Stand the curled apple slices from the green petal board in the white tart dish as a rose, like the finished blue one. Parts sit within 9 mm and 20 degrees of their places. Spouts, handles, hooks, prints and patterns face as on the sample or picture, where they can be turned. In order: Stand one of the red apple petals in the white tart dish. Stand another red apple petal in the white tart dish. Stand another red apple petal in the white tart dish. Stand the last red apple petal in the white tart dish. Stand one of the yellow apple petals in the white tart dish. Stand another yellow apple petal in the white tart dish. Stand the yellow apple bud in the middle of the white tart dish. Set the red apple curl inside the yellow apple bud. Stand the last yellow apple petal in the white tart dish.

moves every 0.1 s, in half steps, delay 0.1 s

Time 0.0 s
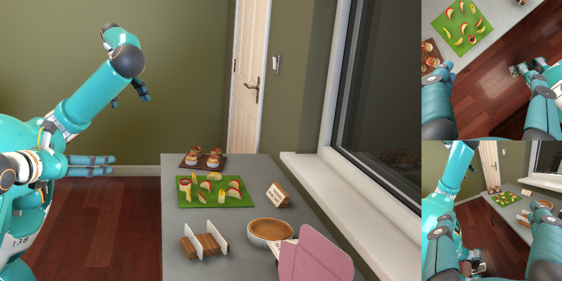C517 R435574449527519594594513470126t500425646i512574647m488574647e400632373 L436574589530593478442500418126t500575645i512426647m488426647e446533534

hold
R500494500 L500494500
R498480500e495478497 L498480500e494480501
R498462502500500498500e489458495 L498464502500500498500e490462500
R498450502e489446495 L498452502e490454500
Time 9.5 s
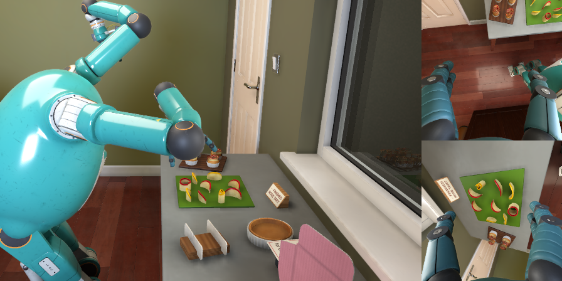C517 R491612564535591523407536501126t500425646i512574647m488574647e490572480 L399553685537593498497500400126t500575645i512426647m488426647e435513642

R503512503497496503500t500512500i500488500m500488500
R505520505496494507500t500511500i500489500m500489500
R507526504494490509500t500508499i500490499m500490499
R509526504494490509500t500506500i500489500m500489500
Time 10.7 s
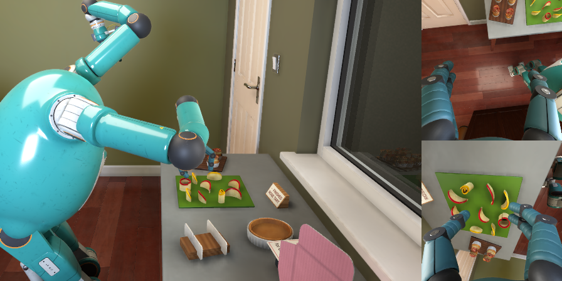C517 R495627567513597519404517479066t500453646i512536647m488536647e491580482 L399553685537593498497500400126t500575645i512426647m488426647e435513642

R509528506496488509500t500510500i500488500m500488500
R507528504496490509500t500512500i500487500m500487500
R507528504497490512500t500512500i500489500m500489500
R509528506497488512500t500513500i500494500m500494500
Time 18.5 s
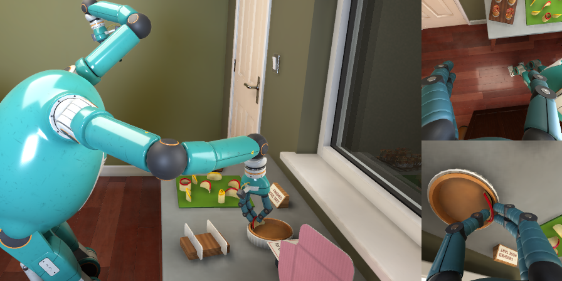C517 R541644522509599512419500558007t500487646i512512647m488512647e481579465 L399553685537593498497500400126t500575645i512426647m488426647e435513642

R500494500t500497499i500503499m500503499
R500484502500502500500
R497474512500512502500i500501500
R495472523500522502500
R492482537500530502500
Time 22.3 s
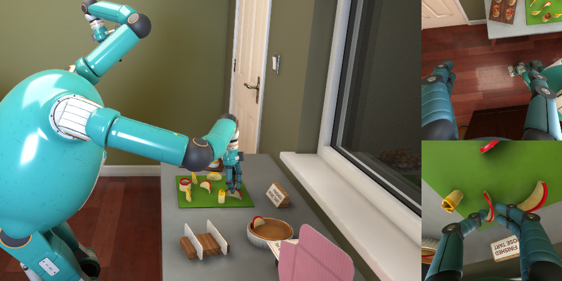C517 R528647580514599495532501595013t500484645i512514647m488515646e496593513 L399553685537593498497500400126t500575645i512426647m488426647e435513642

Rt500504500i500494499m500496500
R500500500
Rt500504500i500495500
Rt500504500i500496500m500496500
Rt500504500i500496500m500496500
Rt500504500i500495500m500496500
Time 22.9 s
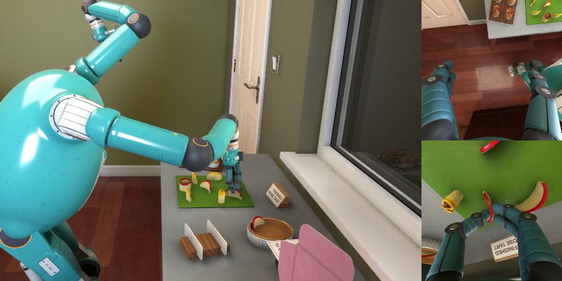C517 R528647580514599495532501595004t500489645i512509647m488511646e496593513 L399553685537593498497500400126t500575645i512426647m488426647e435513642

Rt500499500m500495500
Rt500501499i500499499m500499499
Ri500500499m500500499
hold
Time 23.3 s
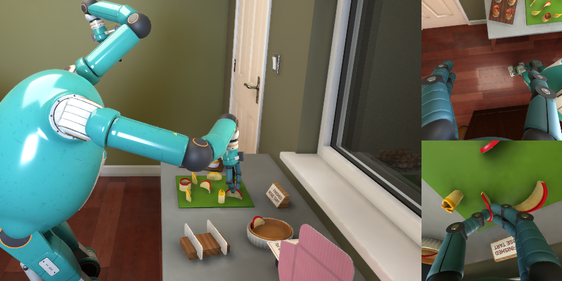C517 R528647580514599495532501595001t500489646i512506647m488508647e496593513 L399553685537593498497500400126t500575645i512426647m488426647e435513642

Rm500501500
hold
hold
R500492498m500499500
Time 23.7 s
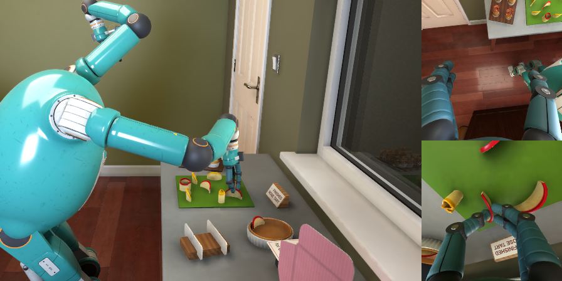C517 R528647580514599495532501595001t500490645i512507647m488510646e496593513 L399553685537593498497500400126t500575645i512426647m488426647e435513642

R503482495500502500500
R511472480500504500500
R520470464500506500500e505476470
R534476440502510500500
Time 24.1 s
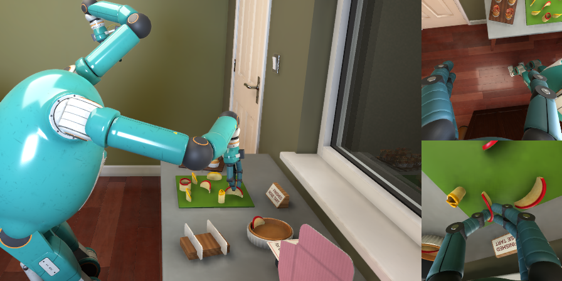C517 R529644578514599494534501594001t500490645i512507647m488509647e496591511 L399553685537593498497500400126t500575645i512426647m488426647e435513642

R544486424502514500500
R551488411500516500500
R553490407498516500500
R553490407500518500500
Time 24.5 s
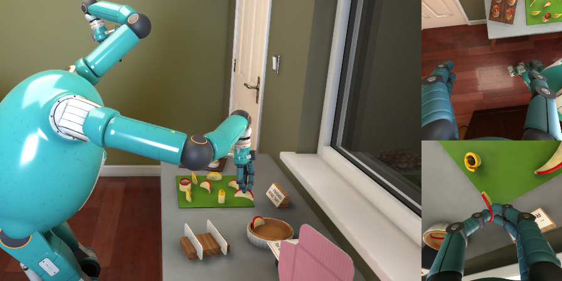C517 R538640562513599494543500590001t500490645i512507647m488509647e496587500 L399553685537593498497500400126t500575645i512426647m488426647e435513642

R553490407500518500500
R554490405498516500500
R551490407500516498500
R547490416500514498500
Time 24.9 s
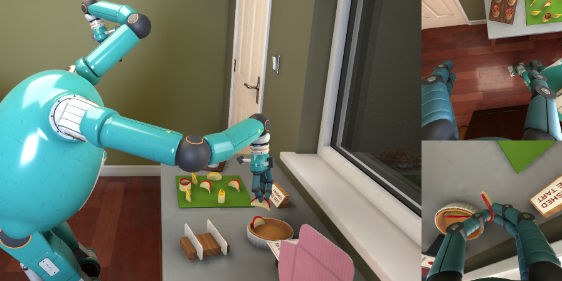C517 R550638542512599491554501584001t500490645i512507647m488509647e494585491 L399553685537593498497500400126t500575645i512426647m488426647e435513642

R540492429498512500500e495482485
R529494451498510500500
R517496469
R507500487500502500500
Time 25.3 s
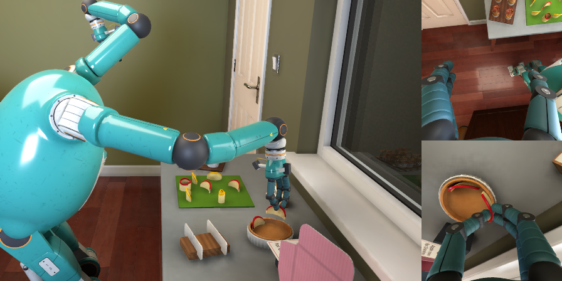C517 R559636526512599490562500578001t500490645i512507647m488509647e493581487 L399553685537593499497500400126t500575645i512426647m488426647e434513642

hold
hold
hold
R498508502500500498500
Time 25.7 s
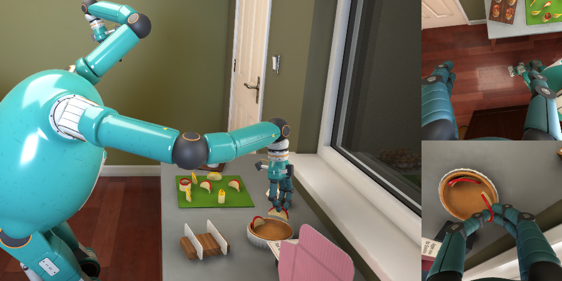C517 R560636524512599490563500578001t500490645i512507647m488509647e493581486 L399553685537593498497500400126t500575645i512426647m488426647e435513642

R496516501
R496522499
R498524498
R502522500
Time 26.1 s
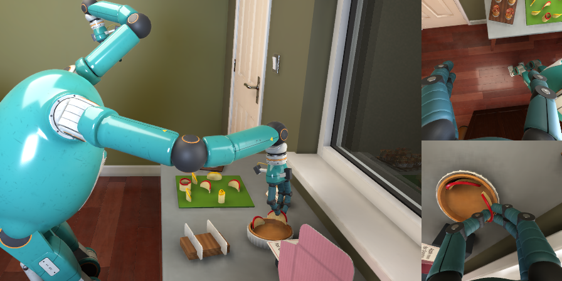C517 R559639524513599490563500578001t500490645i512507647m488509647e492583485 L399553685537593498497500400126t500575645i512426647m488426647e435513642

R503520503
R502516502
R500510502
R500504500
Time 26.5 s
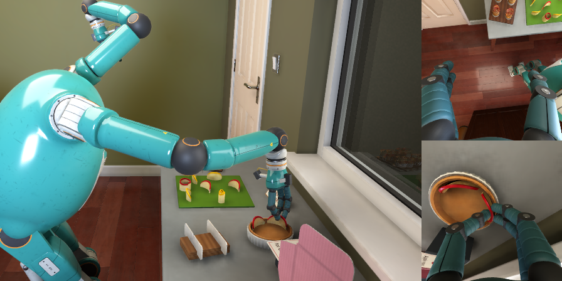C517 R560643525512599490563500578001t500490645i512507647m488509647e492585486 L399553685537593498497500400126t500575645i512426647m488426647e435513642

hold
R500500500t500501500
hold
hold
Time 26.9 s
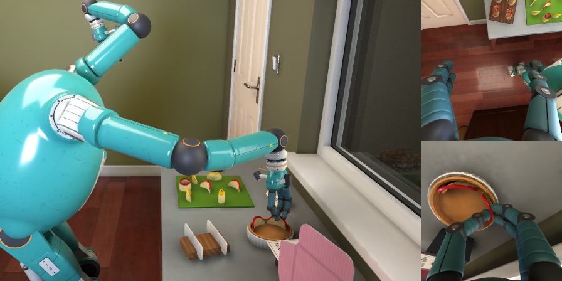C517 R560644525512599490563500578001t500490645i512507647m488509647e492585486 L399553685537593498497500400126t500575645i512426647m488426647e435513642

hold
R500502500t500499500i500501500m500501500
Rt500498500i500502500m500502500
Ri500502500
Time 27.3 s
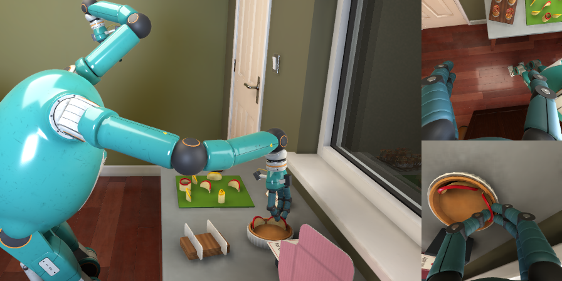C517 R560644525512599490563500578002t500489645i512508647m488510647e492585486 L399553685537593498497500400126t500575645i512426647m488426647e435513642

Ri500502500
Ri500503500
R500498500t500497500i500505500m500503500
R500492500
R500484502
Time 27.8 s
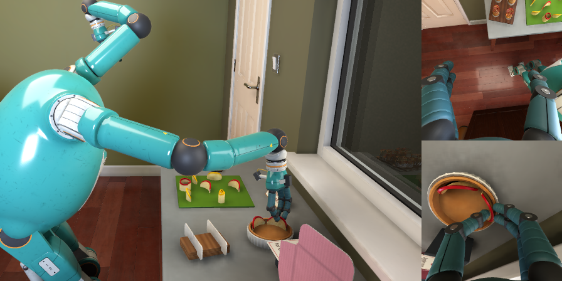C517 R560644525512599490563500578007t500487645i512511646m488512647e492585486 L399553685537593498497500400126t500575645i512426647m488426647e435513642

R495474513502502500500
R490470526503504503500
R484478546505506505500
R477490567507508506500
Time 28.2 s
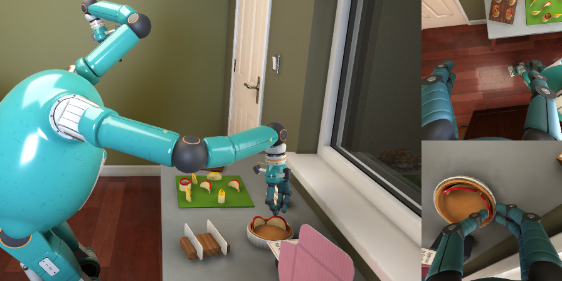C517 R559639528512599492564499577012t500485645i512514647m488514647e493583487 L399553685537593499497500400126t500575645i512426647m488426647e435513642

R470500581507508506500
R465504591509510506500
R464504597510510508500e512508548
R467504595508510508500
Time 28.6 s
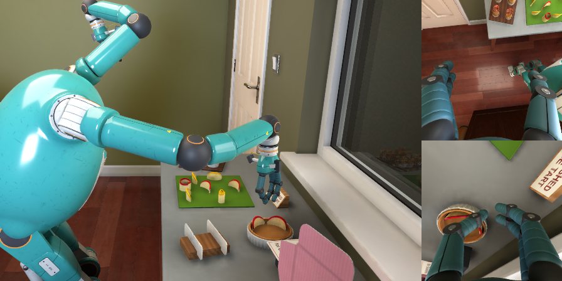C517 R552638545507600497569498572012t500485645i512514647m488514647e495585495 L399553685537593499497500400126t500575645i512426647m488426647e435513642

R467504593508512508500
R465506595510512508500
R465506595510510508500
R465504595508510508500
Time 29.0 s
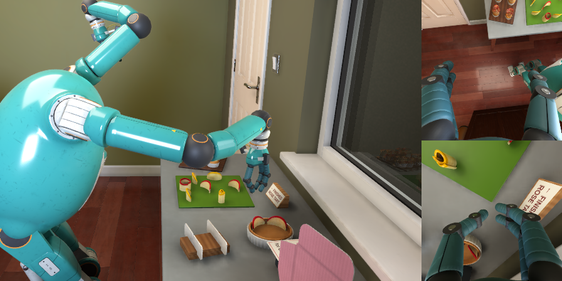C517 R544639566500600503575498566012t500485645i512514647m488514647e497588507 L399553685537593499497500400126t500575645i512426647m488426647e435513642

R465504595508510508500
R465504593508510508500
R470504581507510508500
R475504568507508506500
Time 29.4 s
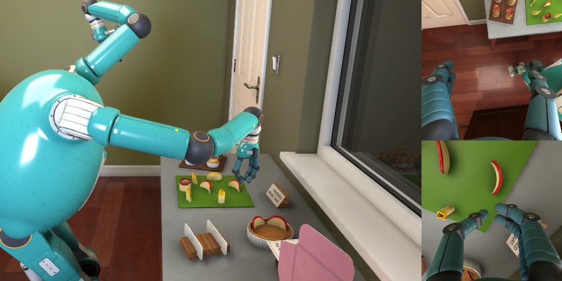C517 R536640587495599509580499560012t500485645i512514647m488514647e497590521 L399553685537593499497500400126t500575645i512426647m488426647e435513642

R483502548505506505500e497496532
R490500528
R495500511
hold
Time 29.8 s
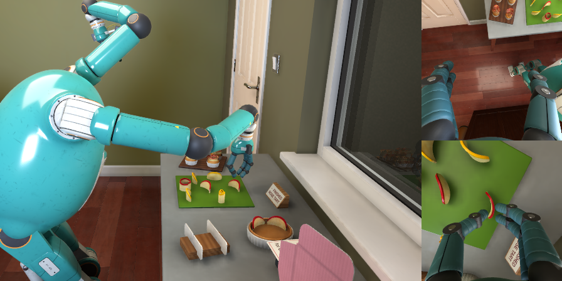C517 R532640598491599513583500556012t500485645i512514647m488514647e496590529 L399553685537593499497500400126t500575645i512426647m488426647e435513642

hold
R502508500
R504516501500502502500
R502522500
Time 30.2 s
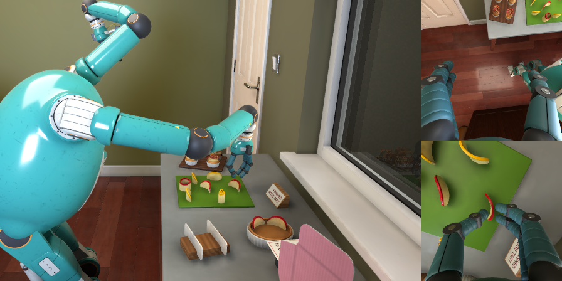C517 R532641599491599513583500556012t500485645i512514647m488514647e496590529 L399553685537593499497500400126t500575645i512426647m488426647e435513642

R502522500
R500520500
R500518500
R500514500
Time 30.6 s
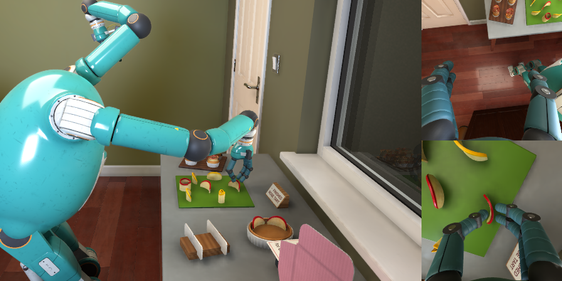C517 R532646599490599513583501555012t500485645i512514647m488514647e495592530 L399553685537593498497500400126t500575645i512426647m488426647e435513642

R500510500
hold
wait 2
Rt500505500i500495500m500495500
hold
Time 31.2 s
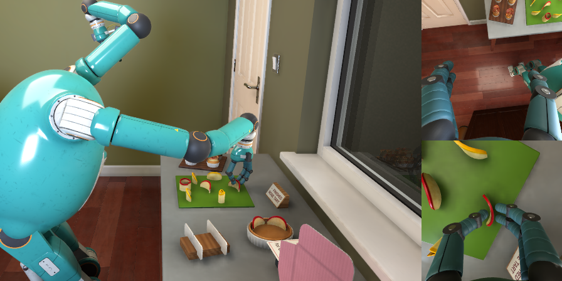C517 R532648599490599513583501555012t500485645i512514647m488514647e495593530 L399553685537593498497500400126t500575645i512426647m488426647e435513642

Rt500505500i500495500m500495500
Rt500505500i500495500m500495500
Rt500505500i500495500m500495500
Rt500501500i500499500m500499500
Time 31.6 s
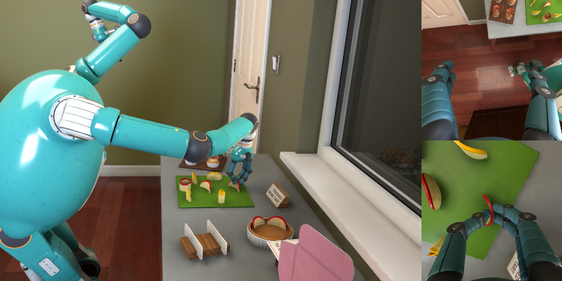C517 R532648599491599513583501555001t500491646i512509647m488509647e495593530 L399553685537593498497500400126t500575645i512426647m488426647e435513642

Rt500501499i500499499m500499499
hold
hold
hold
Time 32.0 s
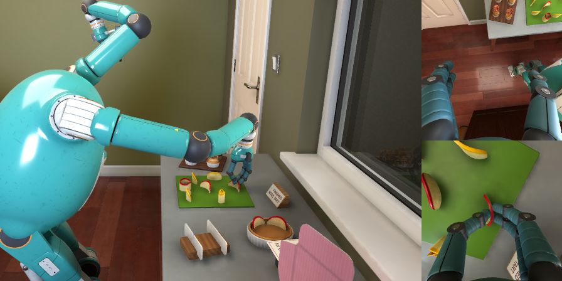C517 R532648599491599513583501555001t500490646i512509647m488508647e495593530 L399553685537593498497500400126t500575645i512426647m488426647e435513642

hold
R500492498
R501482494500502500500
R506472481500508500500
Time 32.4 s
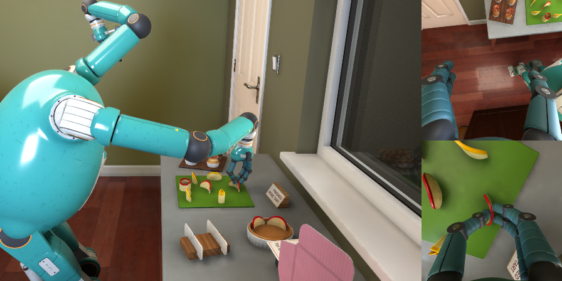C517 R532647598491599513584501555001t500490646i512509647m488508647e495593530 L399553685537593498497500400126t500575645i512426647m488426647e435513642

R513470462500516500500
R520476437498524500500
R526484418498530500500
R531490407498534500500
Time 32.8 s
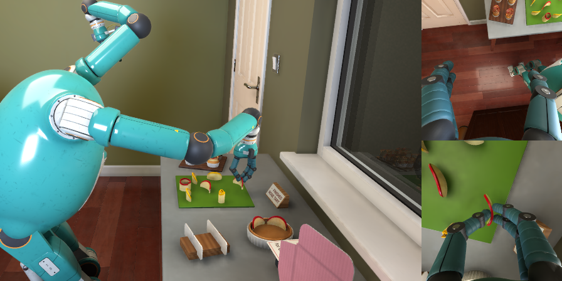C517 R536641588493599513590501543001t500490646i512509647m488508647e496591523 L399553685537593498497500400126t500575645i512426647m488426647e435513642

R532490401498538500500e499494420
R533488399498538500500e495490423
R533488399498536500500e491490428
R532488401500536500500
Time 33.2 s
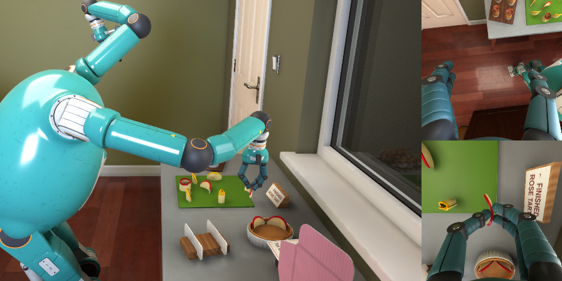C517 R543638566497599513599501516001t500490646i512509647m488508647e496591505 L399553685537593498497500400126t500575645i512426647m488426647e435513642

R532490401500536500500
R533488399500536500500
R533490399500536500500
R532488401500536498500
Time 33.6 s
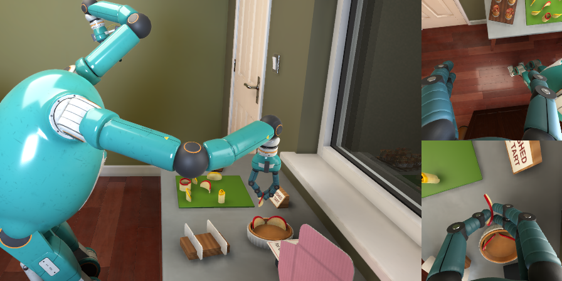C517 R551636544501599513599501488001t500490646i512509647m488508647e493589491 L399553685537593498497500400126t500575645i512426647m488426647e435513642

R532488401500536498500
R533490399500538498500
R532490403502536498500
R528490412502532500500
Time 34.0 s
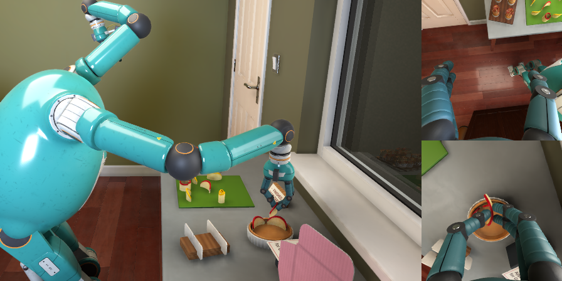C517 R558634522506599513592500460001t500490646i512509647m488508647e490586481 L399553685537593498497500400126t500575645i512426647m488426647e435513642

R523490425502530500500e489480477
R516494448500522498500
R511496470500512498500
R505500487500506500500
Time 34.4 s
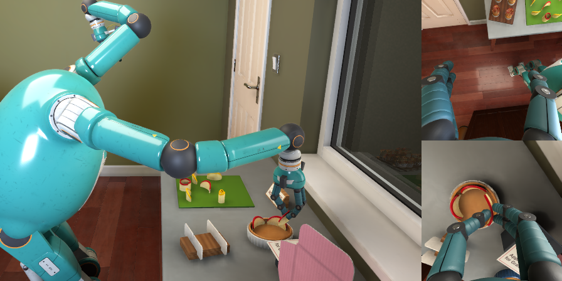C517 R563632507509599513583500444001t500490646i512509647m488508647e487583476 L399553685537593498497500400126t500575645i512426647m488426647e435513642

hold
hold
hold
R496510501
R494520501
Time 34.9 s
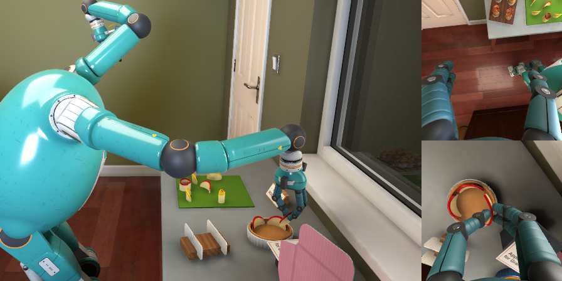C517 R563632506509599513582500442001t500490646i512509647m488508647e487583476 L399553685537593498497500400126t500575645i512426647m488426647e435513642

R496526499
R500526500
R500528500
R500528500
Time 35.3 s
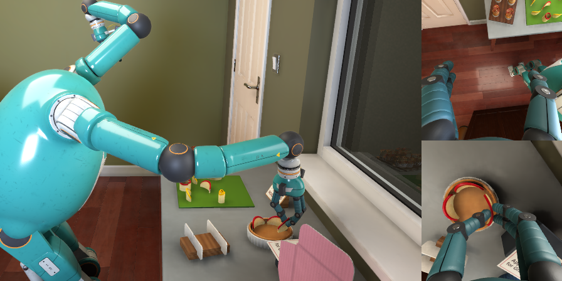C517 R562637506509599513582500442001t500490646i512509647m488508647e487585475 L399553685537593498497500400126t500575645i512426647m488426647e435513642

R502526500
R502522498
R503516497
R502510498
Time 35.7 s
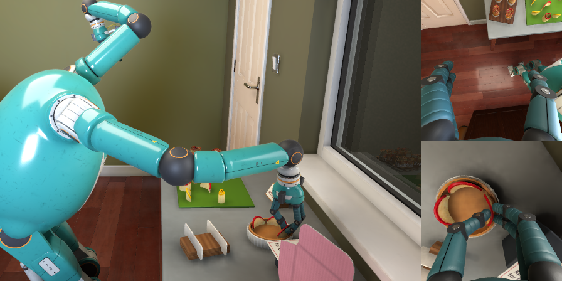C517 R562643506509599513582500442001t500490646i512509647m488508647e486588475 L399553685537593498497500400126t500575645i512426647m488426647e435513642

hold
R500502500
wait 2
Ri500499500m500499500
R500502500t500501500i500499500m500499500
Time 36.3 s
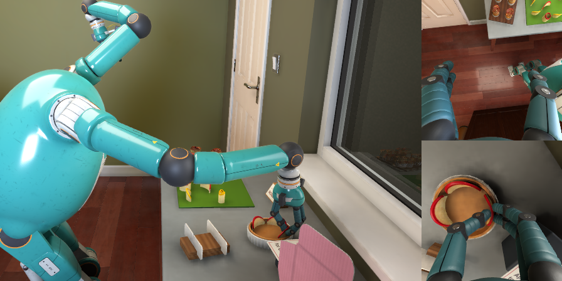C517 R563644506509599513582500442001t500490646i512509647m488508647e486588476 L399553685537593498497500400126t500575645i512426647m488426647e435513642

Rt500498500i500502500m500502500
Rt500497500i500503500m500503500
Rt500497500
hold
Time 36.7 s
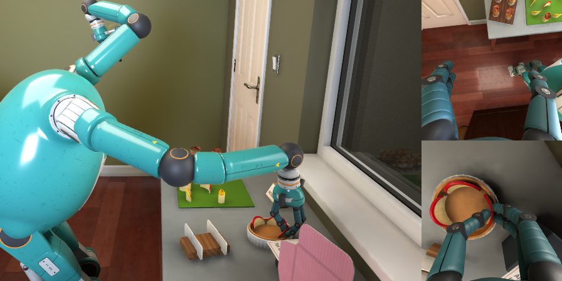C517 R563644506509599513582500442004t500489646i512510647m488510647e486588476 L399553685537593498497500400126t500575645i512426647m488426647e435513642

hold
R500492500t500497500i500503500m500503500
R500480502500498500500
R494470509498496500500
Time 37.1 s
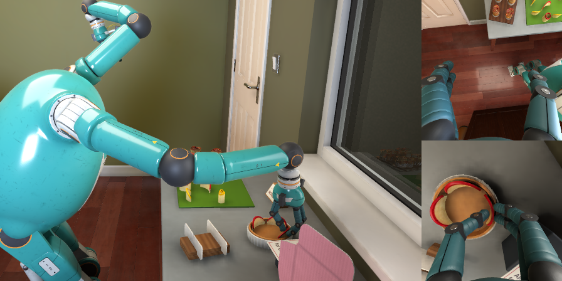C517 R563644506509599513582500442008t500487646i512512647m488512647e486588476 L399553685537593498497500400126t500575645i512426647m488426647e435513642

R485466521498492500500
R475474539497484497500
R463486557493476496500
R451498575490470498500
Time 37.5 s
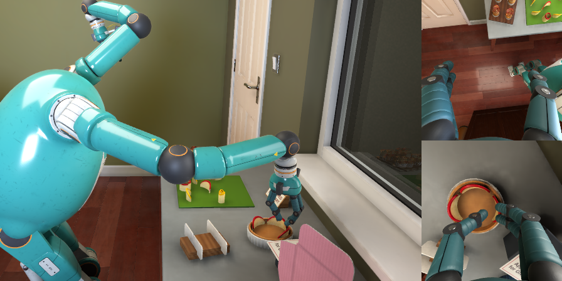C517 R560637511509599512586498448013t500485646i512514647m488514647e486586474 L399553685537593498497500400126t500575645i512426647m488426647e435513642

R444504586490466498500
R443504590490464498500
R443502590488466499500e514504528
R443504592490466500500
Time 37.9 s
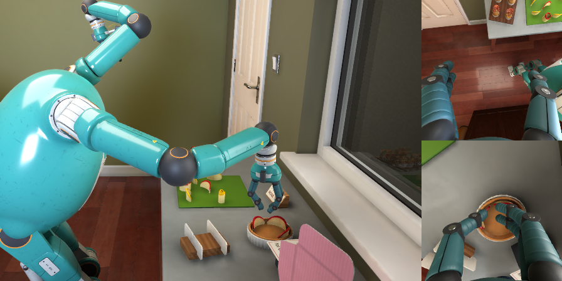C517 R548637529510599506596493471013t500484646i512514647m488514647e487588476 L399553685537593499497500400126t500575645i512426647m488426647e435513642

R443504590490466500500
R441504589490464500500
R444502588490464500500
R443502590489466502500
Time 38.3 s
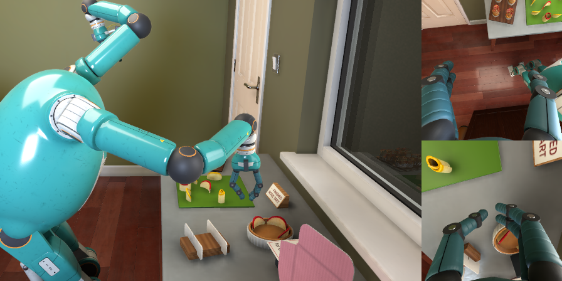C517 R535638548510600500600490499013t500484646i512514647m488514647e491590485 L399553685537593499497500400126t500575645i512426647m488426647e435513642

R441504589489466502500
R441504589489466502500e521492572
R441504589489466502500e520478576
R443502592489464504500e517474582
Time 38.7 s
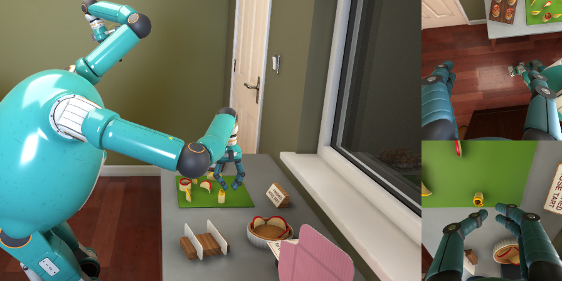C517 R522639568509599495596492526013t500484646i512514647m488514647e495591500 L399553685537593499497500400126t500575645i512426647m488426647e435513642

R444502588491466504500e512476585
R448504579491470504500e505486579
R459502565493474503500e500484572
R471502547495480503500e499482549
